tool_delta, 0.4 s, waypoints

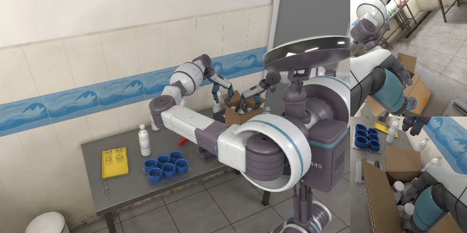R 408 918 1430, 0 100 0, -97 0 25, 27, tips 20 30 153, 31 79 154, 5 77 154. L 229 804 1360, 1 100 0, -100 1 5, 29, tips 21 -33 153, 29 -83 155, 5 -82 155. Base. Camera 1942, -3 55 83, 100 5 0

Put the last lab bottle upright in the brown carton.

R502497448500500500506t502496500i500501500m500501500 L500499499500500500499t500500500i500500500m500500500 B500500500
